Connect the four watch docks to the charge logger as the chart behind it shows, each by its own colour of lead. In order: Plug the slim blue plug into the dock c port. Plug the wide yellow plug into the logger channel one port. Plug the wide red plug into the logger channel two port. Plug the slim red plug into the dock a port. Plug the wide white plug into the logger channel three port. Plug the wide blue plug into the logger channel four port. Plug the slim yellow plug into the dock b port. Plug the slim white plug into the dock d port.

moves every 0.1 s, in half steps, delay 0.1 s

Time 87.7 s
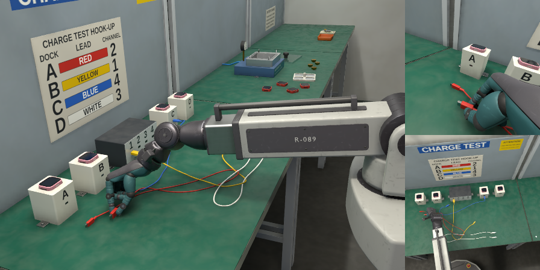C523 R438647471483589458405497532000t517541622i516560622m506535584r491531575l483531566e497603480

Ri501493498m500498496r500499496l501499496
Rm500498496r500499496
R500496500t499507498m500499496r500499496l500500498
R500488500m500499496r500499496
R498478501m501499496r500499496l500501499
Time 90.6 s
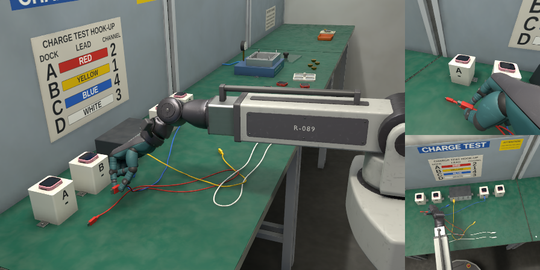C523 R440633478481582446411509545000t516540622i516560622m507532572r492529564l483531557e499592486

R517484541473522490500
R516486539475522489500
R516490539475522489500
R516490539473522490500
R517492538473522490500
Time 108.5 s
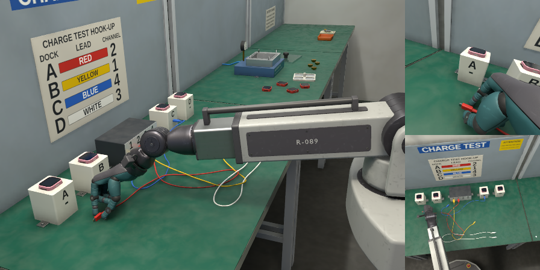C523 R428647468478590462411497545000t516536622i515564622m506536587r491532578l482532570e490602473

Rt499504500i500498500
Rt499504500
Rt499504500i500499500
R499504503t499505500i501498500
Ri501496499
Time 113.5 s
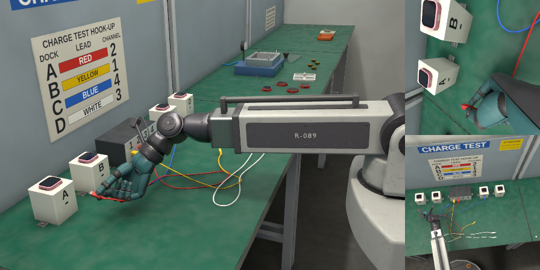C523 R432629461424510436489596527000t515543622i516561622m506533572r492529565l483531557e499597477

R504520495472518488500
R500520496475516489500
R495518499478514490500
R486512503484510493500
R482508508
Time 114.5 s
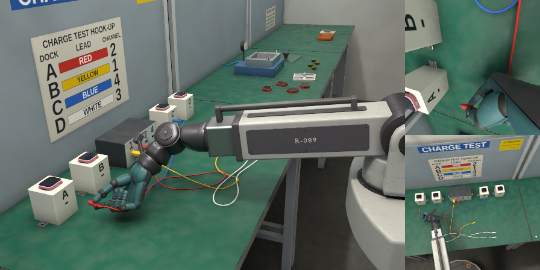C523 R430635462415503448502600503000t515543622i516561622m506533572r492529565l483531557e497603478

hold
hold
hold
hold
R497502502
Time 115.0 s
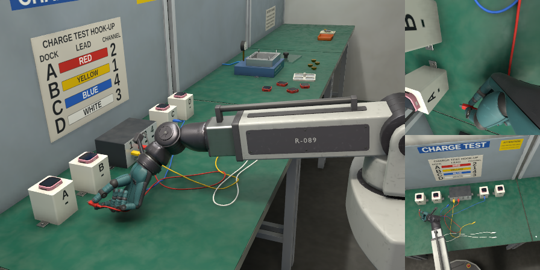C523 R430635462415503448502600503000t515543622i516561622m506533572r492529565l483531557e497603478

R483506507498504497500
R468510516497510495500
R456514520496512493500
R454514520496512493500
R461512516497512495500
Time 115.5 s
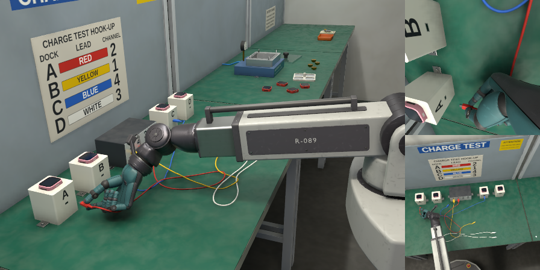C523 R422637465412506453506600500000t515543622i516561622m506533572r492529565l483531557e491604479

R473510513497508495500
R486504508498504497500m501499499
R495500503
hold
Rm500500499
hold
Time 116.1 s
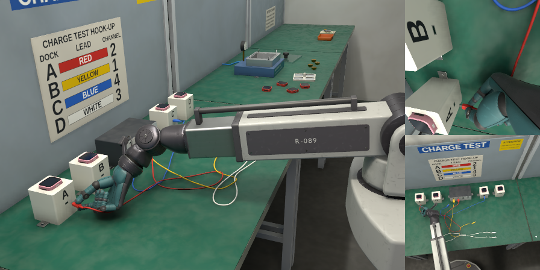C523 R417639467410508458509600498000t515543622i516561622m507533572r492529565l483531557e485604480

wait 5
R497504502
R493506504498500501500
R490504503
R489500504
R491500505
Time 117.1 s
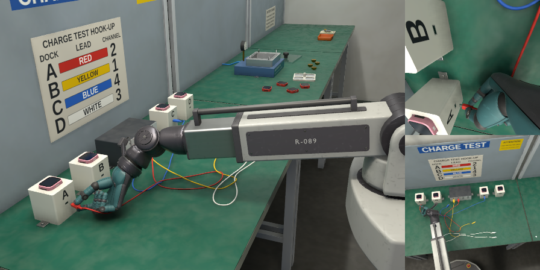C523 R416640468410507458509600498000t515543622i516561622m507533572r492529565l483531557e484605480

R491500505
R492500502
hold
R496500500
R495500499
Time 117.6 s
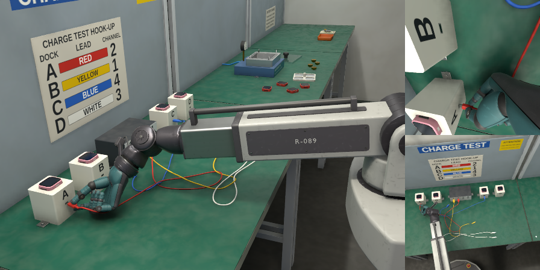C523 R414639468410507458509600498000t515543622i516561622m507533572r492529565l483531557e482605481

R495500499500498500500
R494500501500496500500
R494500506500490500500
R493500508500484500500t502510496i502490498
R493500511498480501500t502512495i502488497
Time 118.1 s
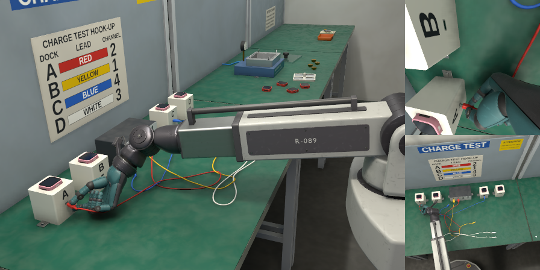C523 R414639468411507454509600498000t515543621i516562622m507533572r492529565l483531557e481605482

R494498513498480501500t502513494i502486496m500499499
R494500510500486500500t503515494i502484496r500500498
R496500505t504516493i503482495
Rt504517492i503481494
Rm500500498
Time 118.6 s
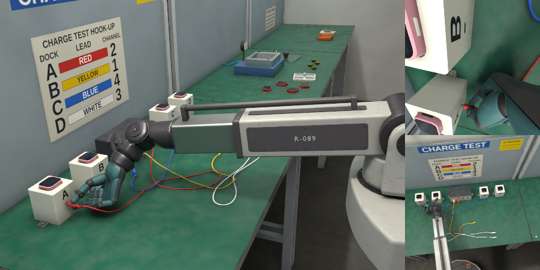C523 R413639470419507442509600499000t513544621i516561622m507533571r492529564l483531557e477605488

Rt505521490i504479493m500500499
R494500501497502502500t506525486i505474490
R491502501493506504500t506525486i504472489
R489500501495506503500
R490500503500504500500
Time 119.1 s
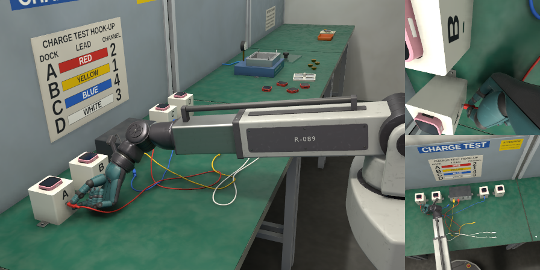C523 R413639469417504444508600496000t512546621i516561622m506533571r492529564l483531557e477606488

R491498505503504498500
R489496504505502497500
R488496502503500501500
R488496502498500504500
R485500502493502504500
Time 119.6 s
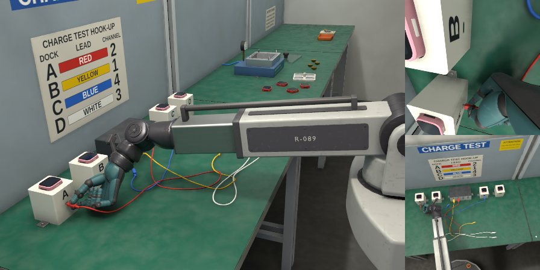C523 R412639470417506445509600498000t512546620i516562622m506533571r492529564l483531557e477605488

R483502503491502505500
R484500504
R484498504503500501500
Rt510522488m501499499
R486496503t508523488
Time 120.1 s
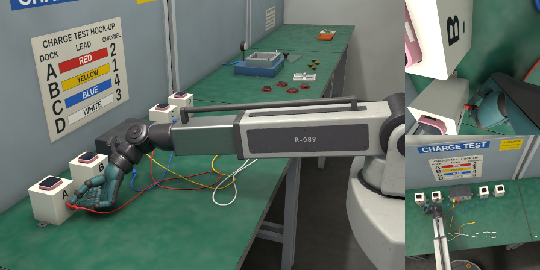C523 R412639470417503445508600494000t510547619i516562622m506533571r492529564l483531557e476607489

hold
hold
R486496503497502499500t509525486i506468487
R486496503496500498500t510526484i507466485
R484496504501498495500t510527484i507465485
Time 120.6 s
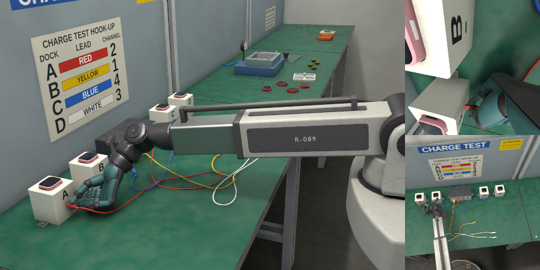C523 R411639470417504445509599494000t510548619i516562622m506533571r492529564l483531557e476606489

R486496503505498493500
R486496503502500496500
hold
R487496501498502501500
hold
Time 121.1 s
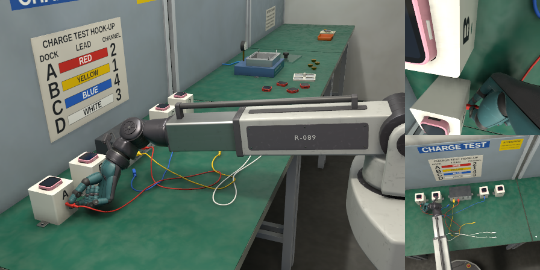C523 R411639471418509444514599495000t509548619i516562622m506533571r492529564l483531557e473604490

hold
R491498501
R497500499
R499500498
R502502499
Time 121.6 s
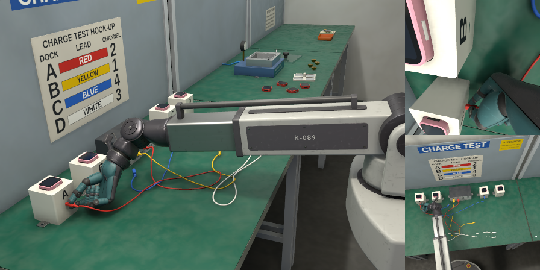C523 R411639470417508444514599494000t510547620i516562622m506533571r492529564l483531557e474604490

R503502498
R503500498t508525486i506470488
R503500498t506521489i504475491m501499498l501500500
Rt507525486i505472489
Rt507528483i505468487
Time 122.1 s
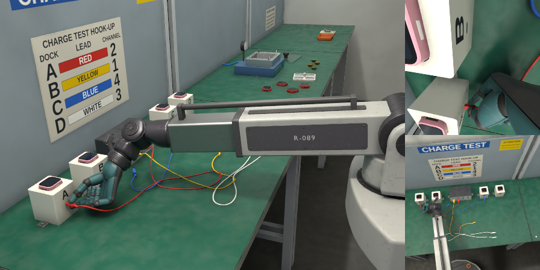C523 R412639470417508444513599494000t512546620i517561622m507533571r492529564l483531556e475605489

Rt507529482i505467485m500499499
hold
Rt505523487i503475490
Rt502508497i501491498m501500500r500500499
R500500500t500499500i499500500r500500501l500500501
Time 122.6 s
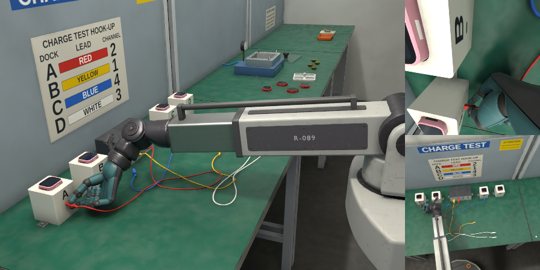C523 R412639470417508444513599494000t512546620i519561622m506533571r492529564l483531556e475605489

Ri499500500r499500500l499500500
Rt500500499i500501500r500500499l501500500
Rt500500499r500500499l501500500
Rt500498499i499503500
Rt501491500i499506500m499500504r500500503l500500502
Rt502485501i498507500m499501505r499500503l500500508
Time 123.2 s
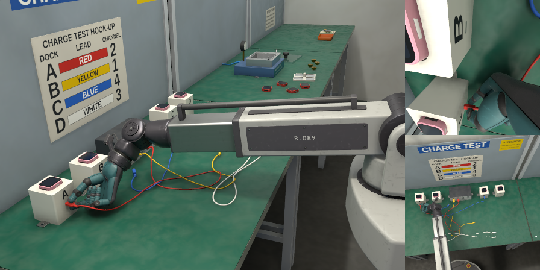C523 R412639470417508444513599494000t512542620i517564623m507533571r493529564l483531556e475605489

Rt503488502i499504501m500501506r499501509l500499508
Ri499501500m500500508l499501507
R502500503i500498500m500500507l500501504
R518496511i499497500m500502507r500501503
R535488517i500498500r500501503l500501502
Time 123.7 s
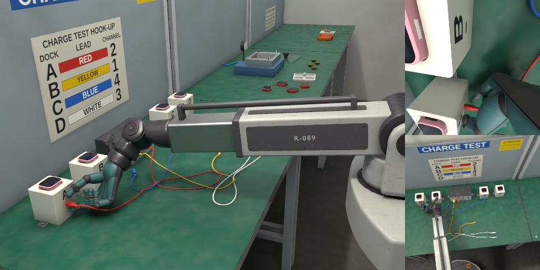C523 R412639470417508444513599494008t515528622i515569623m507534581r492530574l482531565e475605489

R554468518m500501503r500501503l500501502
R566452515m499501502l500501505
R571452519503504494500
R571462531505510485500r500500501l500500502
R573480551506514478500l500500501
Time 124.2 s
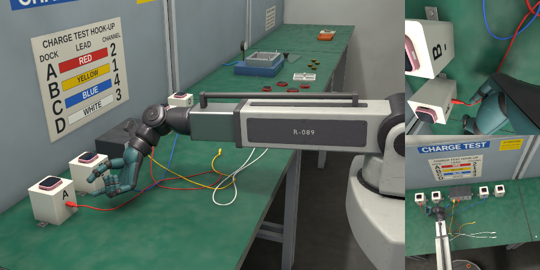C523 R427630475417510446515599495009t515528622i515567623m506536586r492531578l482532570e490596491

R573494567508516474500
R570502573510518473500
R570504573509518472500
R571504575509518472500
R571506575509518472500
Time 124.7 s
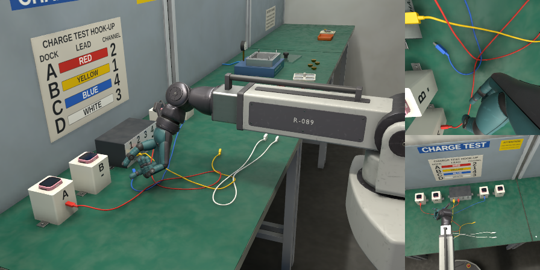C523 R447629492414533460536593499009t515528622i515567623m506536587r492531578l482532570e504587498

R571506575509520472500
R571504575509520472500
R570504573509518472500
R568506574511518471500
R569506576511520471500
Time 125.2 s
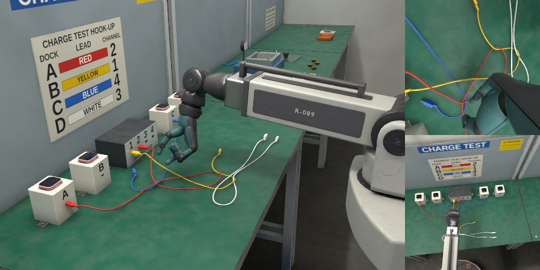C523 R468631512420556478558581497009t515528622i515567623m506536587r492531578l482532570e513582507

R569506576509520472500
R568506574511518471500
R568506574511518471500
R569506576511520471500
R569508576511520471500
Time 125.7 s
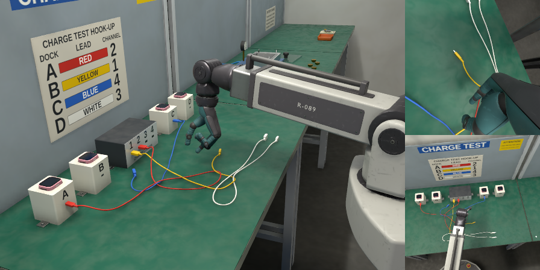C523 R488633533435576496576564492009t515528622i515567623m506536587r492531578l482532570e518579518

R566508575511518471500
R566506575511518471500
R568506574509520472500
R569508576509520472500
R567508577511518471500
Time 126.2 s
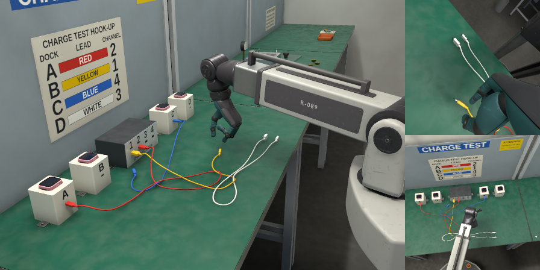C523 R508635554458590513588544482009t515528622i515567623m506536587r492531578l482532570e521580531

R567508577511518471500
R566508575511520471500
R566508575511520471500
R567508577511518471500
R566510575511518471500
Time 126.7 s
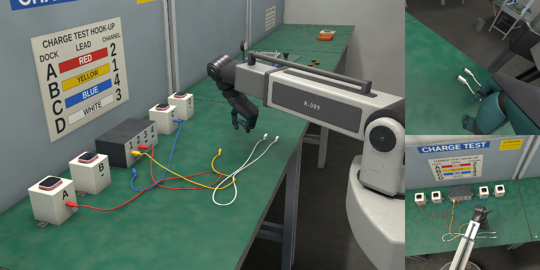C523 R529637575485595526592523469009t515528622i515567623m506536587r492531578l482532570e524585547

R566510575512518472500
R566508575512518472500
R559508567510518473500
R549508557508514477500
R538506545506510483500
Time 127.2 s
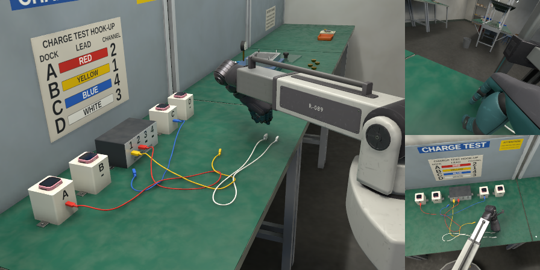C523 R548639595513593534589503455009t515528622i515567623m506536587r492531578l482532570e527593566

R525504532506508487500
R512502516
hold
hold
hold
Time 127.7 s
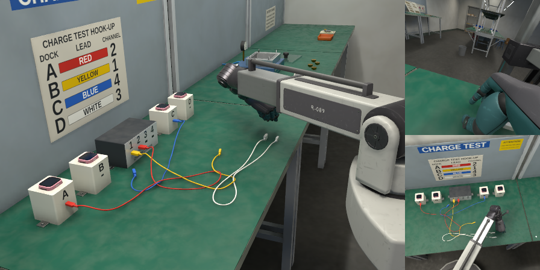C523 R555640602524590536587497450009t515528622i515567623m506536587r492531578l482532570e529596573

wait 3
R498498497
hold
R497500499
hold
B500501500
B502509500
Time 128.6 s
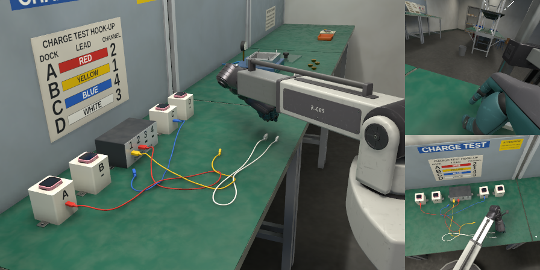C523 R555640602524590536587497450009t515528622i515567623m506536587r492531578l482532570e529596573

B506523500
B510536500
B512545500
B513549500
B512545500
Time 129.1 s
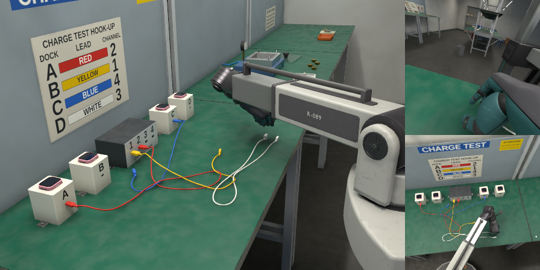C523 R548640588524590536587497450009t515528622i515567623m506536587r492531578l482532570e522596559

B510535500
B506521500
hold
hold
hold
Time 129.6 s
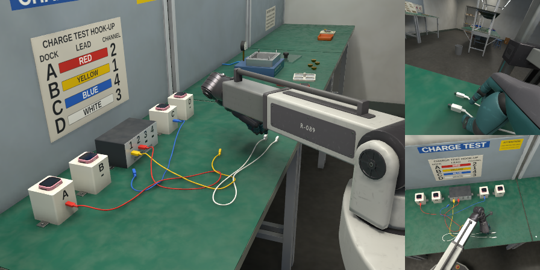C523 R542640573524590537587497450009t515528622i515567623m506536587r492531578l482532570e516596544

hold
R507508505500488500500
R516518512500480500500
R513522511502484499500
R506522510
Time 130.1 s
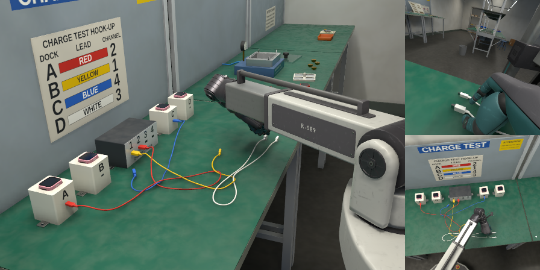C523 R544642575521590538590497457009t515528622i515567623m506536587r492531578l482532570e518598543

R502518508
R501514506
R500510504
R499506503
hold
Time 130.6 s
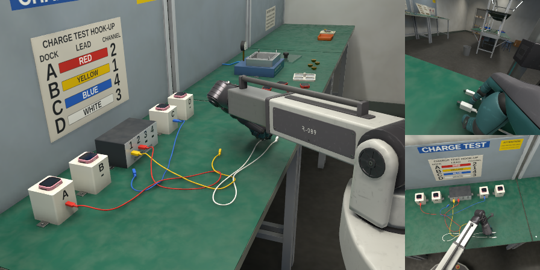C523 R545646577520590539591497460009t515528622i515567623m506536587r492531578l482532570e520602544

hold
hold
R499502498502500499500t500504500i500496500
R499502498503500498500t500505500i500494499
Rt500505500
Rt500505500
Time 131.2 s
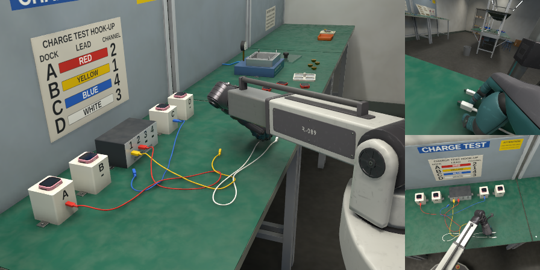C523 R545647577521589541591497460004t515531622i515564622m506536587r492531578l482532570e520603543

Rt500505500i500501500
hold
Rt499505500
Rt499505500i500502501
Rt499505500
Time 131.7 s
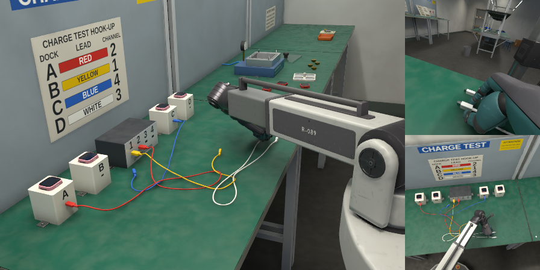C523 R545647577521589541591497460000t516537622i516563622m506536587r492531578l482532570e520603543

R497502499t499505500i499506501
Rt500505498i500498500r500500499
Rt499506497i500495499m501498496r500499497l501500498
Rr500499496l501499496
Rt500507497i501495499m501498496r500499496
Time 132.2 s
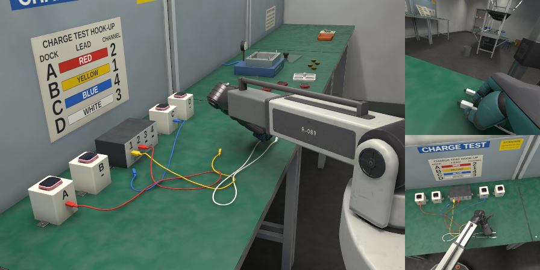C523 R545647577521589541591497460000t516542622i516564622m506537586r492531578l482532570e519603543

Rt500511496i501492498m500498496r500499496l501499496
Rm500498496r500499496l501499496
Rt500508497i501495499m500498496r500499496l501500496
R498498501m500498496r500499496l501500496
R498492501m500498496r500499496l501500497
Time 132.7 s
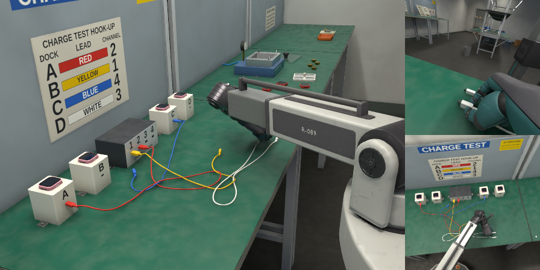C523 R545647577521589541591497460000t517543621i516563622m506536584r492529572l483531563e519603543

R499486498i501494499m500498496r500499496l501500497
R499478498
R498472501m501499496r500500497l500500498
R498472501
R497476499m501499496r500500497
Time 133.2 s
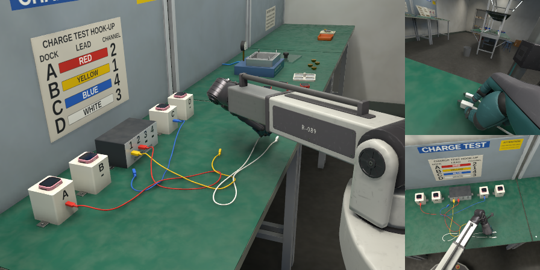C523 R545643577521589541591497460000t517543621i516563622m506535582r492528567l484531558e520599543

R497486499
Rm500499496r500501498
hold
Rm500499496
Rm500499496
R493494492498496504500
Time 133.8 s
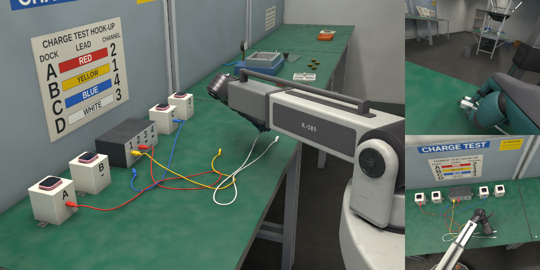C523 R545640577521589541591497460000t516543621i516563622m507535577r492529565l483531557e519597543

R487486485496492509500m500499496r499500498
R482474476494486517500
R477466465492480523500
R475460457492478526500m500499498
R475460452493478527500
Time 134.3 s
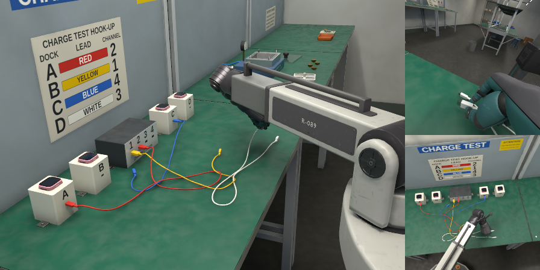C523 R541635572506592538595507469000t516543621i516563622m507534573r492529564l483531557e522589536

R475460452493478527500i500492498
R473460453493478527500t501509496i501490498m500499498
R469460453494478529500t501511495i502489497
R467462454494478529500t501513495i502487497
R466468457494478529500t501515493i502485496
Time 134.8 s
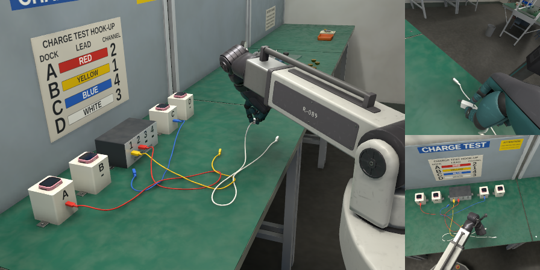C523 R533624559474592530595530488000t516543621i516563622m507533571r492529564l483531557e530574522

R464472461494478529500t501516492i502483495
R460476466494480529500t502516492
R457480469492480530500t502517492i503483495
R453486474492480530500
R451492479490480531500
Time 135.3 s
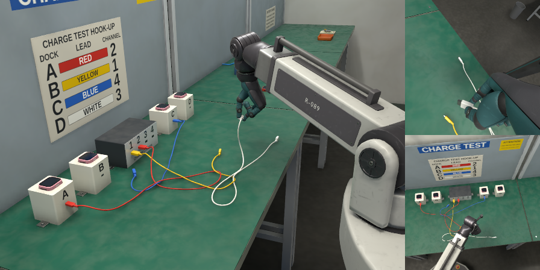C523 R522616548446582517584555504000t516544621i516562622m507533571r492529564l483531557e537566513

R449498483490480531500
R447504489489480529500
R444512495486480529500
R442516499486480529500
R442522503486480529500
